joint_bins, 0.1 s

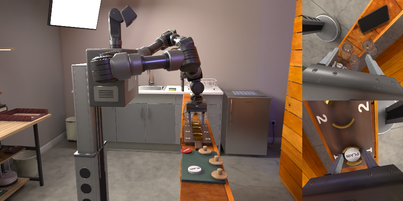R joints 98 -18 -115 75 -65 14 95, 475 102 1032, 0 0 -100, -100 0 0, 59. L joints 128 44 -121 124 -73 20 100, 439 310 1198, 0 0 -100, 91 41 0, 82. Torso joints 880. Base. Camera 399 -1245 1431, -13 97 -19, 99 13 -1

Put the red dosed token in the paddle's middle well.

133 136 133 140 125 127 132 136 128 128 128 128 128 128 128 190 128 128 128 128
